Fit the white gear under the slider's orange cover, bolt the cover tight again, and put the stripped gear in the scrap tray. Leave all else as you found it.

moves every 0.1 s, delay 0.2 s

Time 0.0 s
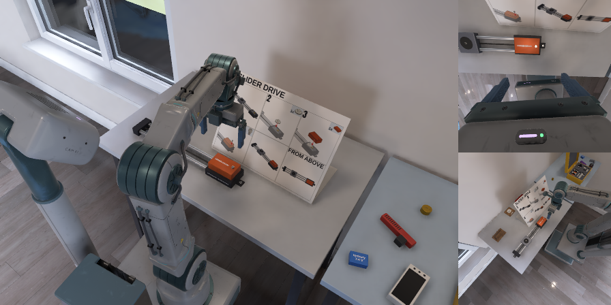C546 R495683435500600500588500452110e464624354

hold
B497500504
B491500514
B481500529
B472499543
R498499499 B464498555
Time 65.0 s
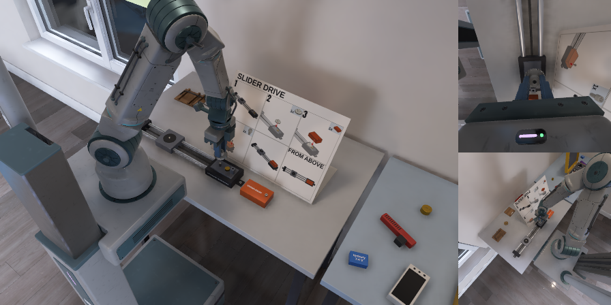C546 R492720454500600500554500584020e474583416

R500503500
hold
hold
hold
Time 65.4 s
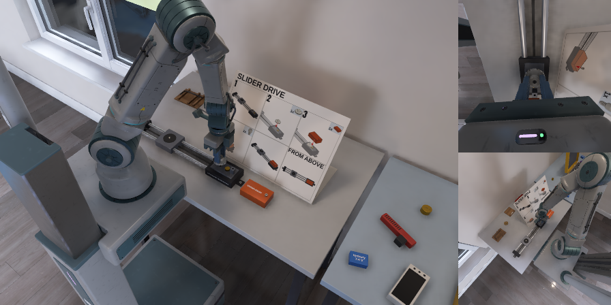C546 R492724454500600500553500585020e478586419

R500501500
R500503500
R500505500500501500500
R500505500
R500505500
R500506499
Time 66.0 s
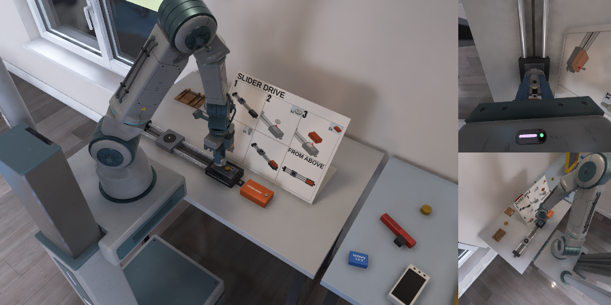C546 R492725454500600500553500585020e479586420

R500506499
R500505500
R500505501
R500505500
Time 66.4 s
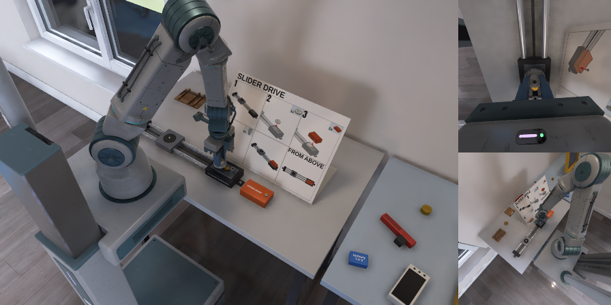C546 R492727453500600500553500585020e480588422

R500506500e504503504
R500506500e505504504
R500504500e503503504
R500500500
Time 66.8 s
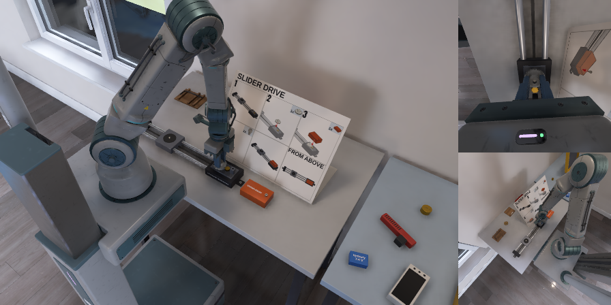C546 R492730454500600500553500585020e482589424

hold
hold
hold
hold
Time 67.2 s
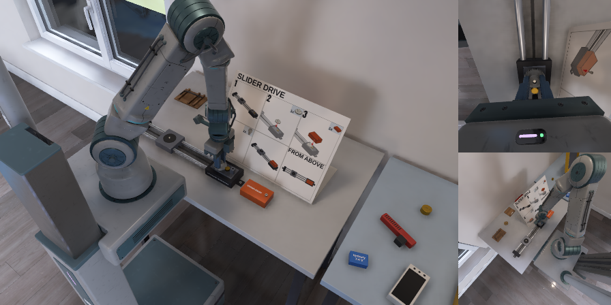C546 R492730454500600500553500585020e482589425

hold
R500500500500500500514
hold
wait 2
R501498500
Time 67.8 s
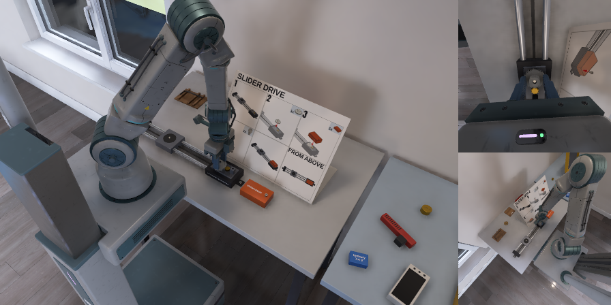C546 R492730454500600500553500585034e482589425

R501490500
R503481497500501500508
R511477489
R522478480500501500514
R533487471500502500500
